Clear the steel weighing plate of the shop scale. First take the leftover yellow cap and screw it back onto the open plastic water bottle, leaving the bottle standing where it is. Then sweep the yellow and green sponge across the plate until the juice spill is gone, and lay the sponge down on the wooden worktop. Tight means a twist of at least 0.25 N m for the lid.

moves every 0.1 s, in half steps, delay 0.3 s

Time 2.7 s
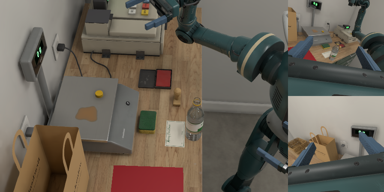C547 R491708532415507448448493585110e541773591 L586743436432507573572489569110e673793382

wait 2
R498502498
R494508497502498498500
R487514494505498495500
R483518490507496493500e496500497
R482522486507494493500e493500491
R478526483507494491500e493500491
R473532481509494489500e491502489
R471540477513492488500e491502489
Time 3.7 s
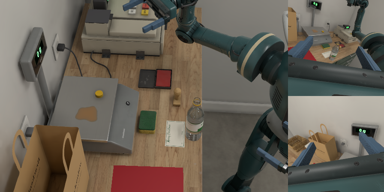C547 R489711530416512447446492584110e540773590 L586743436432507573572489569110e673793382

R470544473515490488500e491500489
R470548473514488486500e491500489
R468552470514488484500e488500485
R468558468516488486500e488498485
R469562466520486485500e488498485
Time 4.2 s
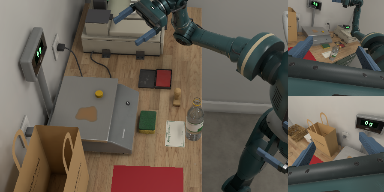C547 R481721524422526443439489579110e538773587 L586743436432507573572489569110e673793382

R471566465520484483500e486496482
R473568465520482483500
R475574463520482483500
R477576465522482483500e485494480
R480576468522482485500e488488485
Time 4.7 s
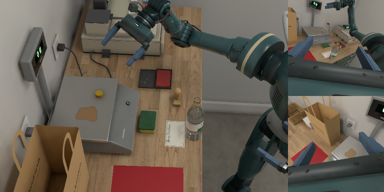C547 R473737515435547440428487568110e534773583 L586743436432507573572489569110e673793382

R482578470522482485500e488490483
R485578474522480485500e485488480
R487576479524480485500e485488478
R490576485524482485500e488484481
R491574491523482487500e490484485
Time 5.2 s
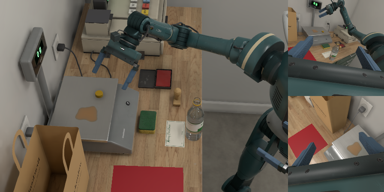C547 R467758506455568442415487551110e531771578 L586743436432507573572489569110e673793382

R490570499523482487500e490484483
R491566505523484487500e490482483
R491560511523486489500e490480483
R490556519523486491500e490480483
R491550525521488491500e493476489
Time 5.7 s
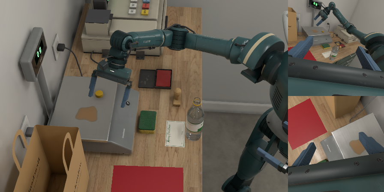C547 R464779502475585453406490531110e527766572 L586743436432507573572489569110e673793382

R490544532521490491500e495480489
R489538538519490492500e493480489
R489534542519492492500e495478491
R488524546517494494500e497478490 Le504498499
R488520548516494496500e497476492
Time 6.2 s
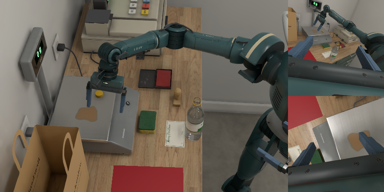C547 R461794508489595469402494517110e525761568 L586743436432507573572489569110e673793382

R488514548516496496500e499480494
R488508548514498496500e497480492
R490506550514498496500e497484494
R490502548512498497500e499482494
R491500543510498499500e500480498
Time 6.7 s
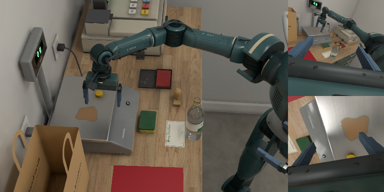C547 R457801521497599486400498510110e524753566 L586742436432507573572489569110e673793382

R491496539510500499500e502490498
R493496537508500499500e500490498
R494496531508500499500e502490498
R495496525506500499500e502492498
R497496521504500499500e502492500
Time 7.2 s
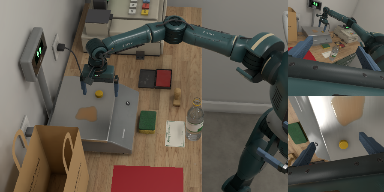C547 R455801533499600495400500508110e524750565 L586743436432507573572489569110e673793382

R498496514
R499498508502500500500
hold
hold
R498514502500500500460
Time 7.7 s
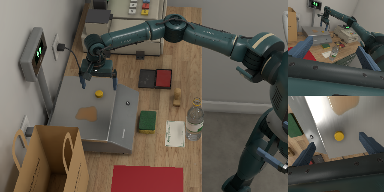C547 R453801539500600499400500508110e524748565 L586743436432507573572489569110e673793382

R497528506500500500460
R493538509500502500460
R493542507500502500460
R495538505500500500462
R497534504
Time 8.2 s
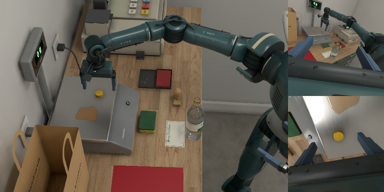C547 R453803540500600500400500508099e524749564 L586743436432507573572489569110e673793382

R498524502
R500516500
hold
R500502500
R500500500500500500460
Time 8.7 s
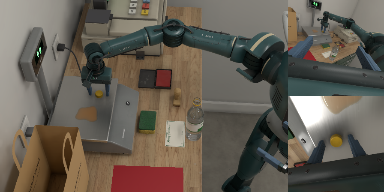C547 R452813542500600500400500509054e523753563 L586743436432507573572489569110e673793382

R500500500500500500460
R500500500500500500460
R500500500500500500460
R500500500500500500467
hold
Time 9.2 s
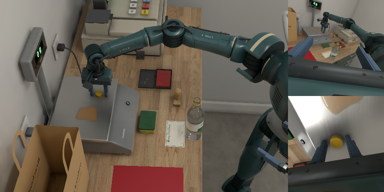C547 R452814542500600500400500509042e523753563 L586743436432507573572489569110e673793382

hold
hold
R510480497498494500500
R519460494496486499500
R531442490490472497500
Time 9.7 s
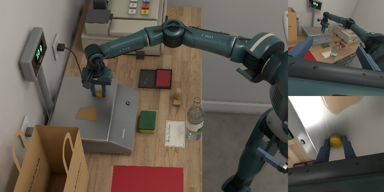C547 R452814542500600500400500509031e523753563 L586743436432507573572489569110e673793382

R542430485485454496500
R554426481484444498500
R562430480482442500500
R572436477482440500500
R579444474482440502500
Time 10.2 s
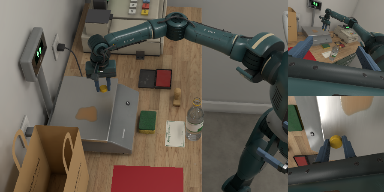C547 R458802539502600493401501486031e527750571 L586743436432507573572489569110e673793382

R585454473485440506500
R589462473485440508500
R593470470485440508500
R595476470487440510500
R599480469487438512500
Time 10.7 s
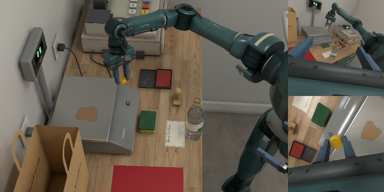C547 R479785533506598479424491435031e535751585 L586743436432507573572489569110e673793382

R601484469487438512500
R599488471490440513500
R599492471490440513500
R599496471490440515500
R599500471492440515500
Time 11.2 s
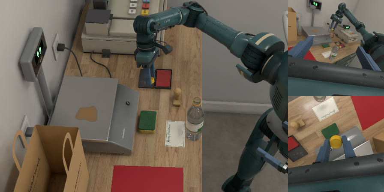C547 R505778526509596472474475407031e543756595 L586743436432507573572489569110e673793382

R591504472494446515500
R580506476494452513500e504508503
R564506480495462509500e500508500
R545504486497472506500
R521502493499486504500
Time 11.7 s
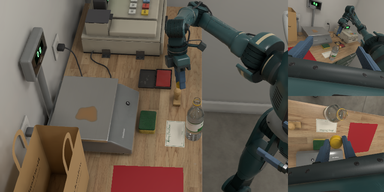C547 R534777518510595470535468412031e547759599 L586743436432507573572489569110e673793382

R508500497498496500500
hold
hold
R501512494
R504526487502500500500
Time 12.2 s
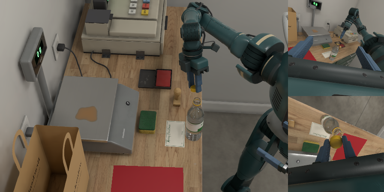C547 R542778516511595469552468420031e547760599 L586743436432507573572489569110e672793382

R506532485
R504530487
R503524492
R503518494
R501510494
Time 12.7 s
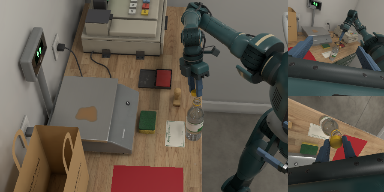C547 R543783514511595470551469420031e547759599 L586743436432507573572489569110e672793382

R501506494
R501506494510500503500
R501508496521500507500
R499510496528500511500
R500514500532500512500
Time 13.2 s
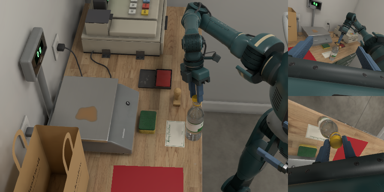C547 R544787512511595471551469420031e545758597 L586742436432507573572489569110e672793382

R498516502532500512500
R501520504527500509500
R500520502517500504500
R500520502508500499500
hold
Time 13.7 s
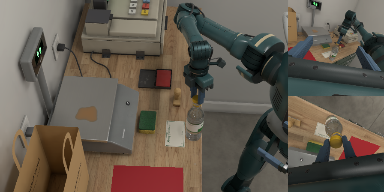C547 R544787511501600493553493416031e536752587 L587743436432507573572489569110e672793382

hold
R500512502
R500502502
R500488502498500496500
R500474502489500495500
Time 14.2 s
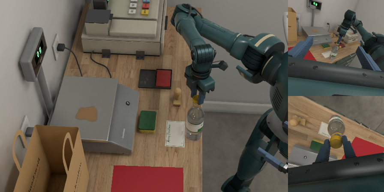C547 R544787511499600499553499415031e534751584 L587743436432507573572489569110e672793382

R499468508481500492500
R498472512474500489500
R496478515472500489500
R496482515475500491500
R495486511481498492500
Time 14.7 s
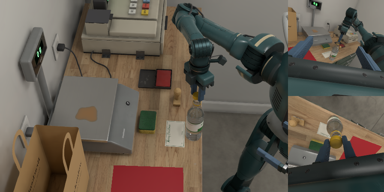C547 R544782512503600492553491416031e536752587 L586743436432507573572489569110e672793382

R497490508487500494500
hold
hold
hold
R500500500
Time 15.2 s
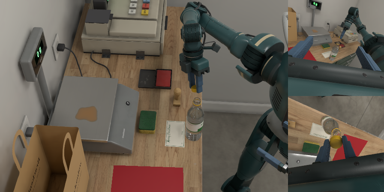C547 R543778516512595472551470420031e546758598 L586743436432507573572489569110e672793382

hold
hold
R501512494498500500500
R503526490496500502500
R503530490
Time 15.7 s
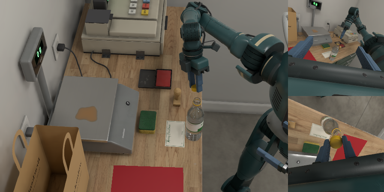C547 R543777516512595471551469420031e546758598 L586743436432507573572489569110e672793382

R503528490498500500500
R503526490
R503520494
R503510494
R503504494502500502500
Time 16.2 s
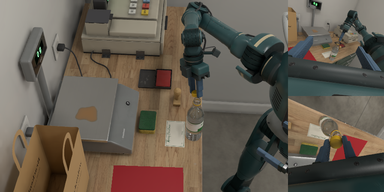C547 R544783513511595469551468420031e547759599 L586743436432507573572489569110e672793382

R501504494511500505500
R501504496519500506500
R502506498527500509500
R500506498532500512500
R500508500530500510500e461466450
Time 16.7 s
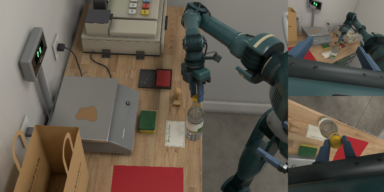C547 R544787512509596475552474419031e543757595 L586743436432507573572489569110e672793382

R498508502523500509500e473474463
R498504502513500506500
hold
hold
hold
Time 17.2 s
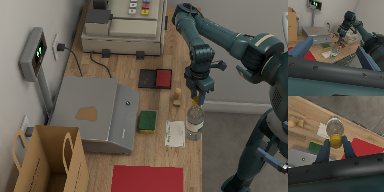C547 R544788512500600498553498415031e535751585 L586743436432507573572489569110e672793382

R500508502502508498500
R498510502502520498500
R498514502500540498500
R498514502500560498500
R498514500500578498500
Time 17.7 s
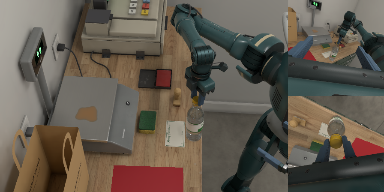C547 R544788512500600500549500413031e534751584 L586742436432507573572489569110e672793382

R498514500500586498500
R498514502500590498500
R498514502500590500500
R498514500500592500500
R498514500500592500500
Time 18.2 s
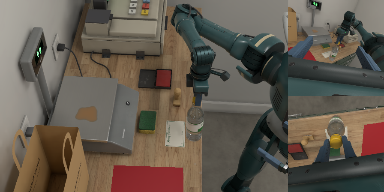C547 R544788512500600500494500400031e534751584 L587743436432507573572489569110e672793382

R498514502498592500500
R498514502498592500500
R498514500500584500500
R498514500500560500500
R498514502500540500500
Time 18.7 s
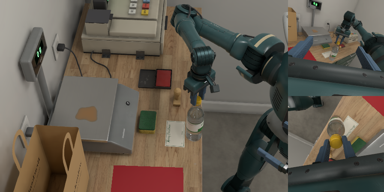C547 R544788512500600500420500440031e534751584 L587743436432507573572489569110e672793382

R498514502498532500500
R496514502500532500500
R496516502500532500500
R498514502500532502500
R498514502500530502500
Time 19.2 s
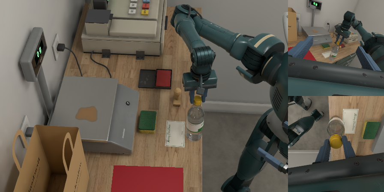C547 R544789511500600500400500491031e534751584 L587743436432507573572489569110e672793382

R496514502500530500500
R496514502500532500500
R498516502500532502500
R498516502500532502500
R498514502502530500500
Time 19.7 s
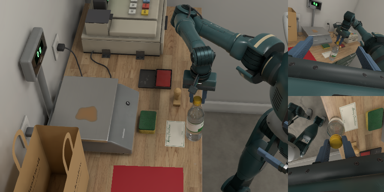C547 R544789511500600500402500518031e534751584 L587743436432507573572489569110e672793382

R498514502502538500500
R498514502500562500500
R499516504500582500500
R499514504502588500500
R498514502502592500500
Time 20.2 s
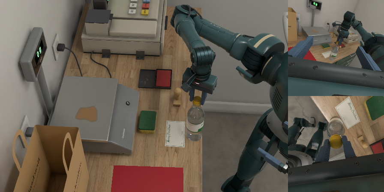C547 R544789511500600500412500547031e534751583 L586743436432507573572489569110e672793382

R498516502500592500500
R499516504500590500500
R499514504500590500500
R498514502502588498500
R500514502502576498500
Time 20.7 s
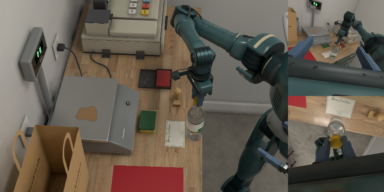C547 R544789511500600500475500597031e534752584 L587743436432507573572489569110e672793382

R500514502500560500500
R498516502500544500500
R498516502500530500500
R498516502500518500500
hold
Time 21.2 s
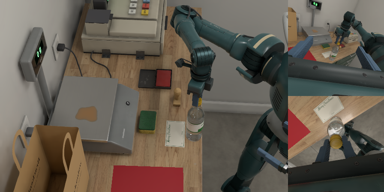C547 R544789511500600500547500589031e534752583 L587743436432507573572489569110e672793382

hold
R500500502
R502498502500498498510
R502498500500498500507
hold
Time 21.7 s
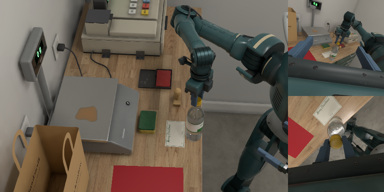C547 R544789511500600500559500581031e533752583 L587743436432507573572489569110e672793382

R500500500500500500500
R498498500
R500484500
R502470500
R500478500
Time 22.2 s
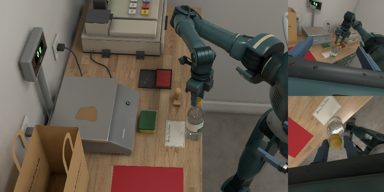C547 R544789512500600500558500581038e533752583 L586742436432507573572489569110e672793382

hold
R500500500
R502500500500500500484
hold
R500502500
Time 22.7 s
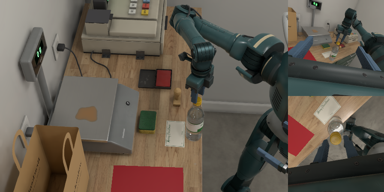C547 R544784512500600500558500581038e533751582 L586743436432507573572489569110e672793382

hold
hold
R500506500
R500514500
R498518500
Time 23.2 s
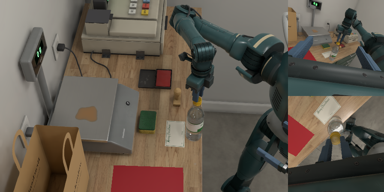C547 R544784512500600500558500581022e533751582 L586743436432507573572489569110e672793382

R496518501
R496524501
R494530501
hold
hold
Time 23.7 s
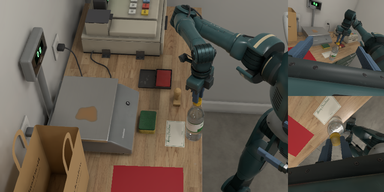C547 R544786512500600500558500581022e533751583 L587742436432507573572489569110e672793382

hold
R496532502
R498532502
R499534504
R499534504502504498500
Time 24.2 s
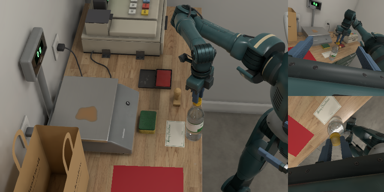C547 R544786512500600500558501581022e533752583 L587743436432507573572490569110e672793382

R499534504502510498500
R499534504502520498500
R499536504502526498500
R499536504502528498500
R499534504502526498500
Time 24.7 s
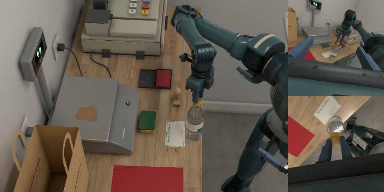C547 R544786512499600499561501579022e534752583 L587743436432507573572490569110e672793382

R499536504502522498500
R499536504502514498500
hold
hold
R496500501
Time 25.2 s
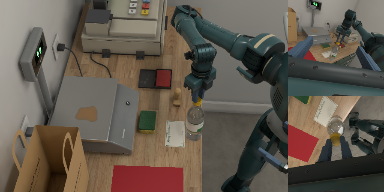C547 R545786512499600499578501563022e534752584 L587743436432507573572490569110e672793382

R498494500504500498540
R498480500500500500540
R498462502500498502540
R473466509501490506540
R446486517501478510540
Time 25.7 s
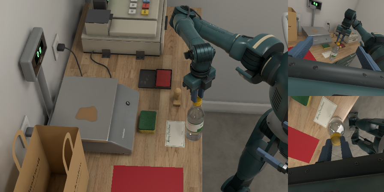C547 R544785512501600501578499563030e533751582 L586743436432508573572489569110e672793382

R431518525503470512540
R425544526506464515540
R425554526506464517534
R425558526506464517500
R427562525508462515500
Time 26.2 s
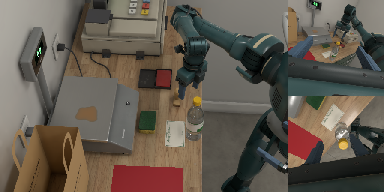C547 R534781515494600501568503573071e534752585 L586742436432507573572489569110e672793382

R432564523510462515500
R438572520510464517500
R446578517510464517500
R461576513510466515500
R475572509510470513500
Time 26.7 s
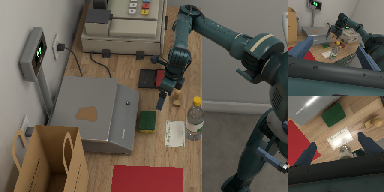C547 R514797522479598503537505593105e540758592 L586742436432507573572489569110e672793382

R488560503507480509500
R496544501505490505500
R500522498
hold
R500500500
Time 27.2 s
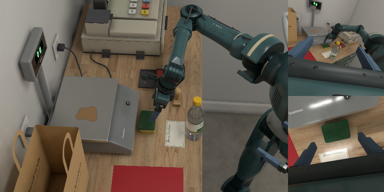C547 R504817525467594504510499600105e543760595 L586742436432507573572489569110e672793382

hold
R498504500
R494518501498500500500
R490534501
R486546502498502500500
